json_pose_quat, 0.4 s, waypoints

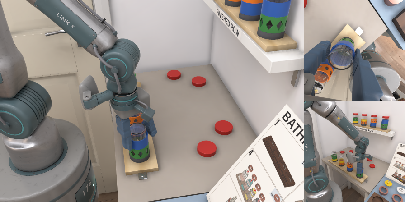R 328 -19 79, -2 -2 -100, -71 -71 3, 62. Camera 509 -570 639, -16 79 -59, 99 16 -5
{"arm": {"position": [0.328, -0.019, 0.079], "rotation": [0.013, 0.924, -0.382, -0.006], "gripper": 0.062}}

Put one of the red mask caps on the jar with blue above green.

{"arm": {"position": [0.327, -0.020, 0.128]}}
